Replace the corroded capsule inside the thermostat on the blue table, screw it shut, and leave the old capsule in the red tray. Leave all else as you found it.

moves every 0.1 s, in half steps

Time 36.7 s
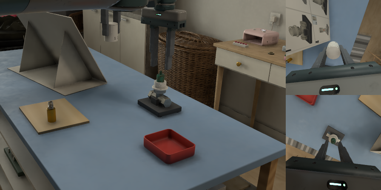C522 R515582507500600500419500559040e488513426 L472569569500600500561500579049e388509553

R498560498
R498554498
R498534496
hold
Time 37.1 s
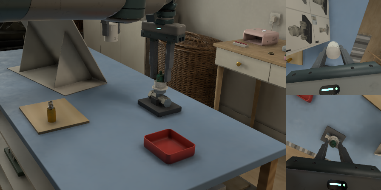C522 R515592508499600499419500559040e486519427 L472570569500600500561500579049e388509553

hold
hold
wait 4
R496496494
hold
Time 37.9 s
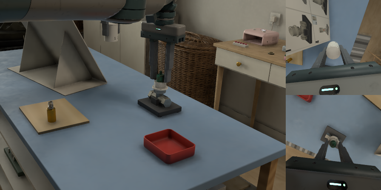C522 R515592507500600500419500559040e487519426 L472569569500600500561500579049e388509553

hold
hold
R498498496500500500460
hold
